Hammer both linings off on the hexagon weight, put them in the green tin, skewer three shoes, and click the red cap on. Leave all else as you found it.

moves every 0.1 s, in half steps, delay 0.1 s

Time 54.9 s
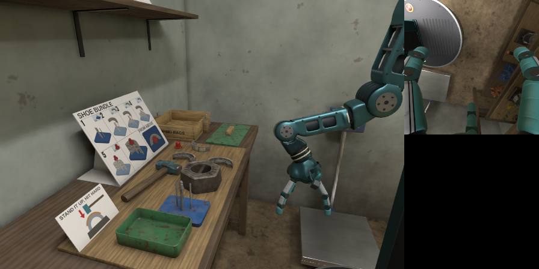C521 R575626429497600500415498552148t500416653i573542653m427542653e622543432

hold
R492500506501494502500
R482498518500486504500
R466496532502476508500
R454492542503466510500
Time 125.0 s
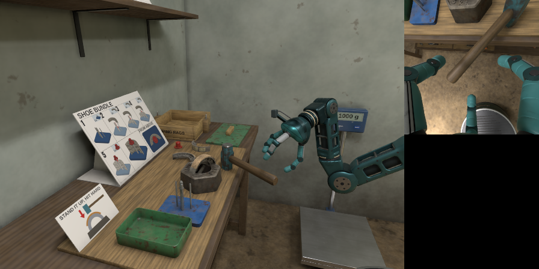C521 R558596450441581496556544570098t500443653i550529652m450529653e622620455

R500458500e500460500
R500450500e496452502
R500444500e495448503
R500450500e496452502
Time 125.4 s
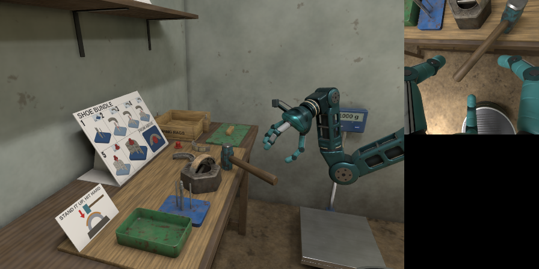C521 R558586450441581496556544570098t500443653i550529652m450529653e621611456

R500456500e500458500
R500460500e502460499
R500454500e500456500
R500454500e500456500
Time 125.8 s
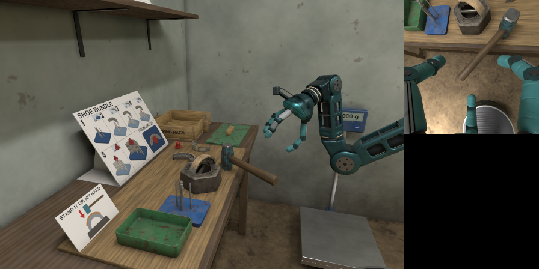C521 R558577450441581495556544570098t500443653i550529652m450529653e621601456

R500454500e500456500
R500458500e502458499
R500456500e502458499
R500456500e500456500
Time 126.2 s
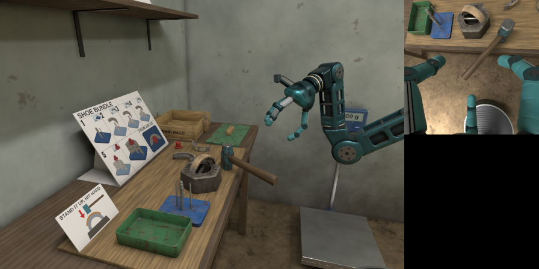C521 R558567450441581495556544570098t500443653i550529652m450529653e621591456

R500456500e500458500
R500456500e500458500
R500458500e502458499
R500456500e502458499
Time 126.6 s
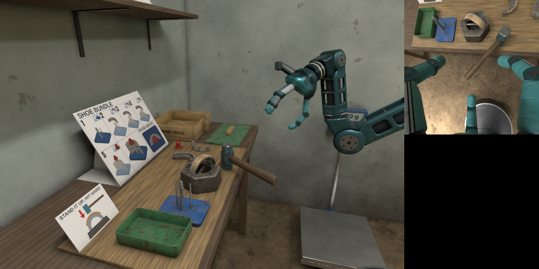C521 R558557450441581496556544570098t500443653i550529652m450529653e621582456

R500454500e500456500
R500454500e498456501
R500458500e500460500
R500458500e500460500
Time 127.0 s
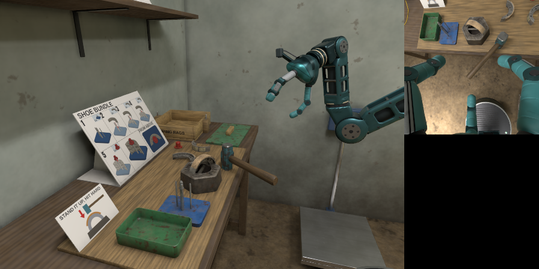C521 R558549450441581496556544570098t500443653i550529652m450529653e621572456

R500460500e502460499
R500458500e500458500
R500458500e500460500
R500458500e500460500
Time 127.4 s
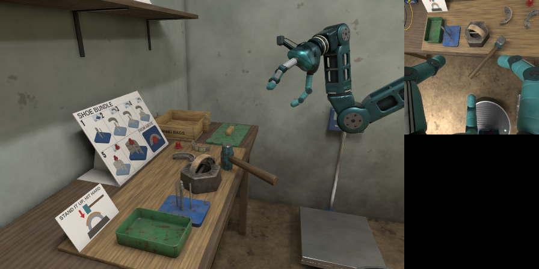C521 R558539450441581496556544570098t500443653i550529652m450529653e621563456

R500460500e502460499
R500458500e502458499
R502456499e500456500
R502456499e500458500
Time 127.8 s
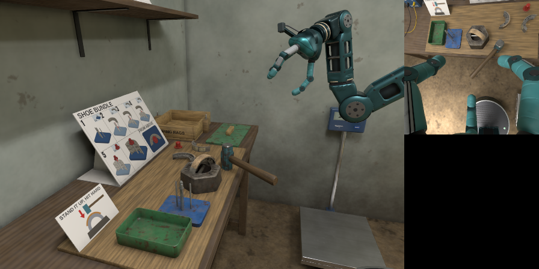C521 R558530450441581496556544570098t500443653i550529652m450529653e621554456

R500460500e502460499
R500464500e505464497
R500472500e507470497
R500480500e505480497
